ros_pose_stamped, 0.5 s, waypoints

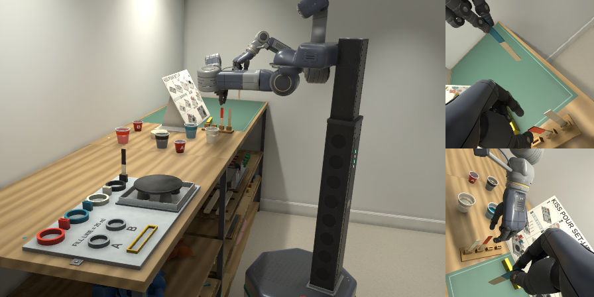R 486 -223 265, 3 5 -100, 56 83 6, 0, tips 15 41 125, 16 54 126, 6 44 69, -10 41 61, -21 40 55. L 512 -88 156, 0 0 -100, -17 99 0, 14, tips 16 -26 125, 16 -68 126, 7 -44 74, -10 -40 66, -21 -39 60. Base. Camera -474 1727 538, 45 -84 -29, -87 -48 4
right_pose: {position: {x: 0.4861, y: -0.2226, z: 0.2652}, orientation: {x: 0.290, y: 0.956, z: 0.030, w: 0.009}}
right_gripper: {position: 0.0000}
right_thumb: {thumb_x: 0.0149, thumb_y: 0.0407, thumb_z: 0.1249}
right_index: {index_x: 0.0163, index_y: 0.0536, index_z: 0.1260}
right_middle: {middle_x: 0.0060, middle_y: 0.0437, middle_z: 0.0691}
right_ring: {ring_x: -0.0098, ring_y: 0.0405, ring_z: 0.0611}
right_little: {little_x: -0.0214, little_y: 0.0401, little_z: 0.0555}
left_pose: {position: {x: 0.5119, y: -0.0881, z: 0.1557}, orientation: {x: 0.085, y: -0.996, z: -0.001, w: 0.000}}
left_gripper: {position: 0.0144}
left_thumb: {thumb_x: 0.0155, thumb_y: -0.0263, thumb_z: 0.1247}
left_index: {index_x: 0.0155, index_y: -0.0678, index_z: 0.1258}
left_middle: {middle_x: 0.0065, middle_y: -0.0437, middle_z: 0.0738}
left_ring: {ring_x: -0.0095, ring_y: -0.0402, ring_z: 0.0660}
left_little: {little_x: -0.0209, little_y: -0.0391, little_z: 0.0595}
base: {forward: 0.0000, left: 0.0000, turn_left: 0.000}

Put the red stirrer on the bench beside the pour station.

right_pose: {position: {x: 0.4861, y: -0.2229, z: 0.2651}, orientation: {x: 0.291, y: 0.956, z: 0.030, w: 0.009}}
right_thumb: {thumb_x: 0.0157, thumb_y: 0.0467, thumb_z: 0.1231}
right_index: {index_x: 0.0173, index_y: 0.0475, index_z: 0.1241}
right_middle: {middle_x: 0.0060, middle_y: 0.0437, middle_z: 0.0694}
right_ring: {ring_x: -0.0099, ring_y: 0.0406, ring_z: 0.0615}
right_little: {little_x: -0.0211, little_y: 0.0402, little_z: 0.0555}
left_pose: {position: {x: 0.5134, y: -0.0895, z: 0.1185}, orientation: {x: 0.085, y: -0.996, z: -0.001, w: 0.001}}
left_gripper: {position: 0.0000}
left_thumb: {thumb_x: 0.0146, thumb_y: -0.0356, thumb_z: 0.1248}
left_index: {index_x: 0.0155, index_y: -0.0574, index_z: 0.1259}
left_middle: {middle_x: 0.0064, middle_y: -0.0438, middle_z: 0.0735}
left_ring: {ring_x: -0.0095, ring_y: -0.0402, ring_z: 0.0656}
left_little: {little_x: -0.0208, little_y: -0.0393, little_z: 0.0600}
base: {forward: 0.0000, left: 0.0001, turn_left: 0.000}
